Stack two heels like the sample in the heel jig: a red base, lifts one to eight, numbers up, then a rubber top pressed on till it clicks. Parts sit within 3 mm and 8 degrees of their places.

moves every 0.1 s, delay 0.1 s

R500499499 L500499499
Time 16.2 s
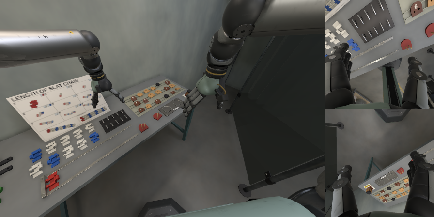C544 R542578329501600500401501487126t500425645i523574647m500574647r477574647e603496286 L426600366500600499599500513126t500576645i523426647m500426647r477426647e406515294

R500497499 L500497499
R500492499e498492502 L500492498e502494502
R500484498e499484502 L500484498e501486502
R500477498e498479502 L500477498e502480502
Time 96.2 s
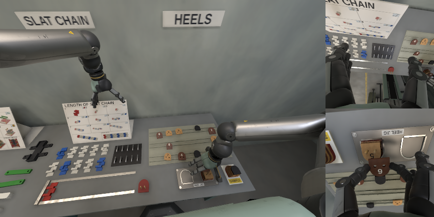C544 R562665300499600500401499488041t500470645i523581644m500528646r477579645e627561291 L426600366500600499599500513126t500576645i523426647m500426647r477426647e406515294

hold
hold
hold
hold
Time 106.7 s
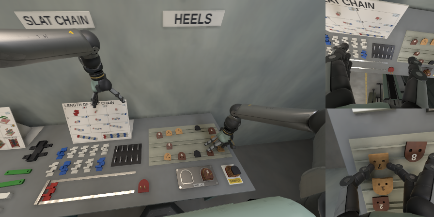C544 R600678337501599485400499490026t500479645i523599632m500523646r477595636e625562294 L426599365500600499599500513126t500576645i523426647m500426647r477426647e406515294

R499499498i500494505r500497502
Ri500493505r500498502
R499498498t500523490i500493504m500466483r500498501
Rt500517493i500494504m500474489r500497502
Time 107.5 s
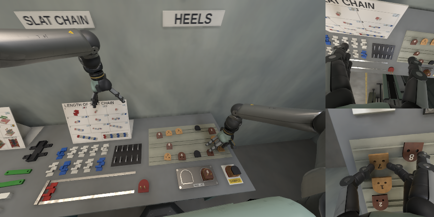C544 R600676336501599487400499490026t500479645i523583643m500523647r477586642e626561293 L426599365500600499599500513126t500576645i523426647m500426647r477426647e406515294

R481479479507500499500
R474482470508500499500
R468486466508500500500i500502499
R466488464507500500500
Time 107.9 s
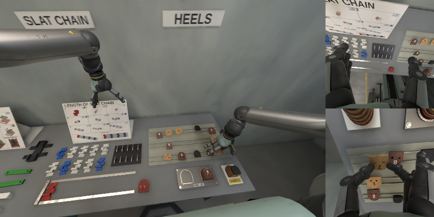C544 R591669327502600498400502490026t500479645i523584643m500523647r477583643e632559284 L426599365500600499599500513126t500576645i523426647m500426647r477426647e406515294

R466490463507500499500i500502498e504498495
R466491463507499499500i500503498
R466491464507499500500
R468492464507500500500
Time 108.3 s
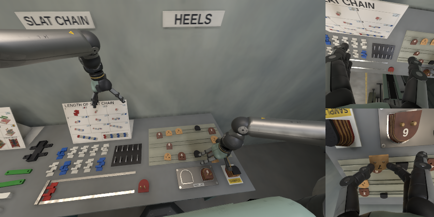C544 R576665312503600509401504490026t500479645i523585643m500523647r477583644e634559280 L426600366500600499599500513126t500576645i523426647m500426647r477426647e406515294

R470494467507500500500
R478497476505500500500
R486499485504500500500
R493500492
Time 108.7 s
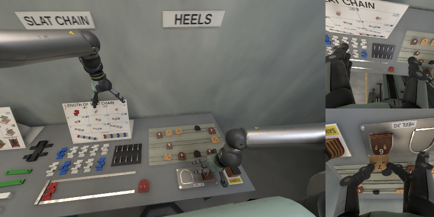C544 R565663301503598519401505490026t500479645i523587641m500523647r477583644e631561286 L426600366500600499599500513126t500576645i523426647m500426647r477426647e406515294

hold
hold
hold
hold
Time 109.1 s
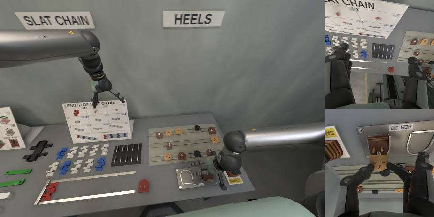C544 R564663299503598520401505490026t500479645i523587641m500523647r477583644e630562288 L426600366500600499599500513126t500576645i523426647m500426647r477426647e406515294

R500500499501500499500
Re500510498
Re503515493
Re503514492
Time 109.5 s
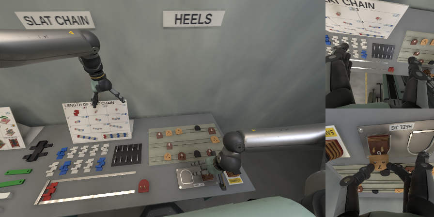C544 R565663299504598520401506490026t500479645i523587641m500523647r477583644e630564288 L426600366500600499599500513126t500576645i523426647m500426647r477426647e406515294

Re502513493
Re502513493
Re502512493
Re501512493
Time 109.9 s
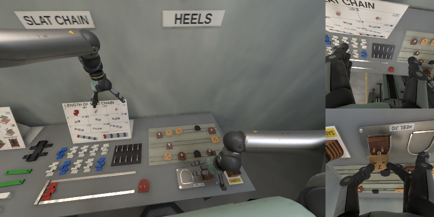C544 R564663299504598520401506490026t500479645i523587641m500523647r477583644e631569284 L426599366500600499599500513126t500576645i523426647m500426647r477426647e406515294

Re501513493
Re500514493
Re500513494
Re500511494
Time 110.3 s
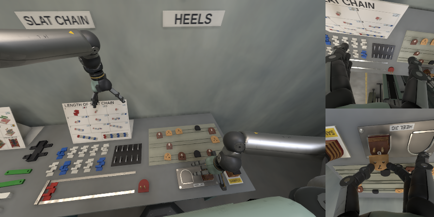C544 R564663299504598520401506490026t500479645i523587641m500523647r477583644e632575280 L426599366500600499599500513126t500576645i523426647m500426647r477426647e406515294

R500500496500500501500
R502501491500499502500
R502502488499499503500e511498480
R502502488499499504500e511503472
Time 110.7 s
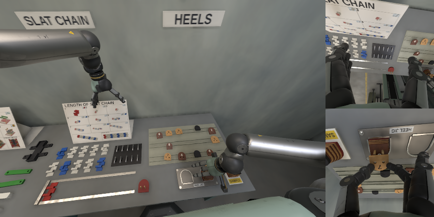C544 R565664297502598520401504489026t500479645i523587641m500523647r477583644e633577276 L426600366500600499599500513126t500576645i523426647m500426647r477426647e406515294

R503502491e509504476
R503502495e504503487
R500502499
R499503500
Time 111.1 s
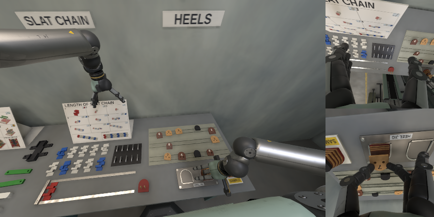C544 R566665295499598519401501489026t500479645i523587641m500523647r477583644e637578267 L426599366500600499599500513126t500576645i523426647m500426647r477426647e406515295

R499503499
R499503498
R500503498
hold
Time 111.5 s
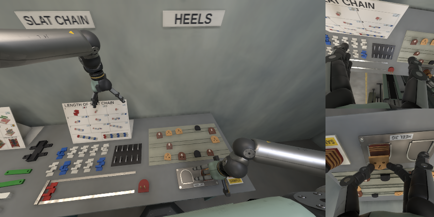C544 R566666295499598519401501489026t500479645i523587641m500523647r477583644e637578266 L426599366500600499599500513126t500576645i523426647m500426647r477426647e406515294

R500500499
hold
hold
R500495499
R500491499
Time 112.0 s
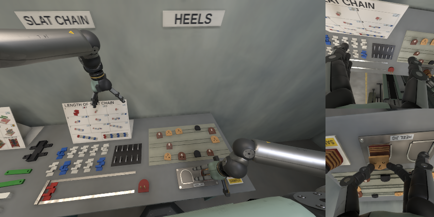C544 R566666295499598519401501489026t500479645i523587641m500523647r477583644e637578266 L426599366500600499599500513126t500576645i523426647m500426647r477426647e406515294

R500493499
hold
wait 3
R499500499 L499498498
Re499498499 L499495498e502496502
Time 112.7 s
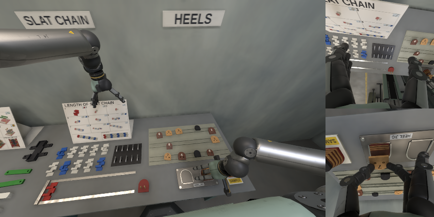C544 R566664295499598519401501489026t500479645i523587641m500523647r477583644e637577267 L426599366500600499599500513126t500576645i523426647m500426647r477426647e406515294

Re500493498 L500490499e502491502
Re500490497 L500486499e502488502
Re500489497 L499484498e502486502
Re500488497 L499482498e502484502
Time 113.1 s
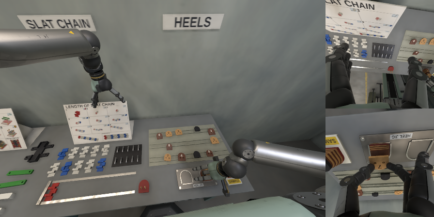C544 R566668295499598519401501489026t500479645i523587641m500523647r477583644e637579266 L426600366500600499599500513126t500576645i523426647m500426647r477426647e406515294

Re499488497 L499483498e502485502
Re500490497 L499485498e503487502
R500498499e500492498 L499489499e503490502
Re500495499 L500493499
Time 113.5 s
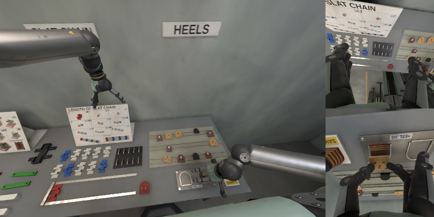C544 R566676295499598519401501489026t500479645i523587641m500523647r477583644e637581264 L426600366500600499599500513126t500576645i523426647m500426647r477426647e406515294

hold
hold
hold
hold
R499497502504500501500 L499499498
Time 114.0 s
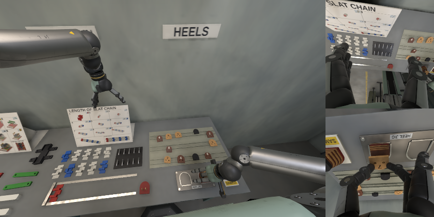C544 R566677295499598519401501489026t500479645i523587641m500523647r477583644e637581264 L426600366500600499599500513126t500576645i523426647m500426647r477426647e406515294

R499496504508500501500
R499497504510500501500t500512495m500480492
R499498504510499501500
R500498503507499501500t500515494m500476490
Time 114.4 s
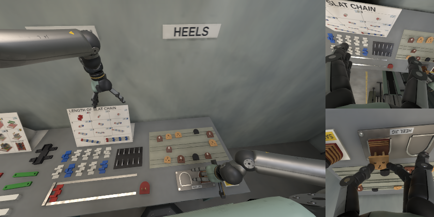C544 R565676296498596528401501489026t500479645i523587641m500523647r477583644e639577261 L426600366500600499599500513126t500576645i523426647m500426647r477426647e406515294

Rt500518493m500473488
Rt500517493m500474489
Rt500511496i500501499m500482493r500505497
R500500498
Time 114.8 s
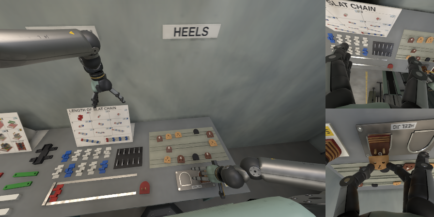C544 R565676298496594533401501488026t500479645i523587641m500522647r477583644e640575259 L426600366500600499599500513126t500576645i523426647m500426647r477426647e406515294

R500500495500501500500i500502499
R499501491
R499502490
R499502490
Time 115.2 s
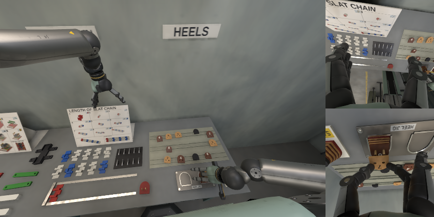C544 R565676296497594533401500489026t500479645i523586642m500522647r477586642e640574258 L426600366500600499599500513126t500576645i523426647m500426647r477426647e406515294

R499502494
R499503497
R499503498
R499503499
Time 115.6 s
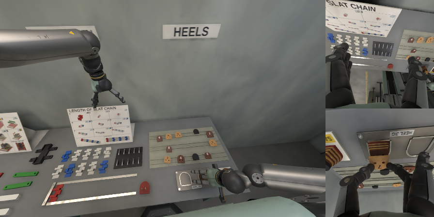C544 R565678294497594533401500489026t500479645i523587641m500522647r477587642e640575257 L426600366500600499599500513126t500576645i523426647m500426647r477426647e406515294

R500503499
R500503498
R500502498
hold
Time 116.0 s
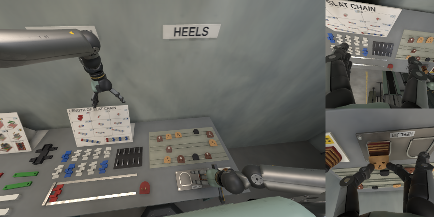C544 R565679294497594533401500489026t500479645i523587641m500522647r477587642e640575257 L426600366500600499599500513126t500576645i523426647m500426647r477426647e406515294

R500500499
hold
hold
R499502499
R500505499
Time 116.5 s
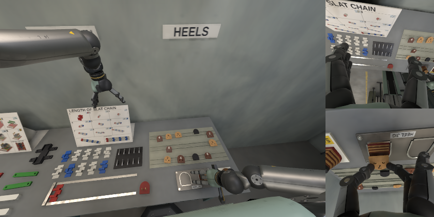C544 R565679294497594533401500489026t500479645i523587641m500522647r477587642e640576257 L426600366500600499599500513126t500576645i523426647m500426647r477426647e406515294

R500505498
R499504498
hold
R500501499
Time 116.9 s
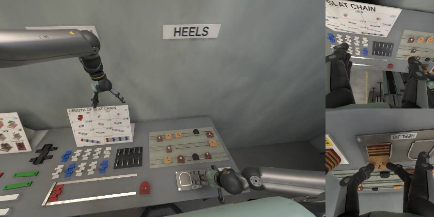C544 R565682294497594533401500489026t500479645i523587641m500522647r477587642e640577257 L426600366500600499599500513126t500576645i523426647m500426647r477426647e406515294

R500500499
hold
Rm500483494r500503498
Rt500505498i500504497m500489496r500504497
Rt500494500i500507495m500501499r500508494
Rt500487500i500513490m500510500r500514489
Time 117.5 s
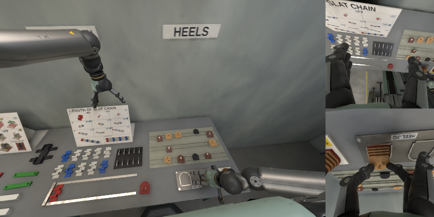C544 R565682294497594533401500489026t500479645i523588641m500522647r477587641e640577257 L426600366500600499599500513126t500576645i523426647m500426647r477426647e406515294

Rt500485500i500513490m500512500
Rt500489500
Ri500507494m500505500
Rt500498500r500506495
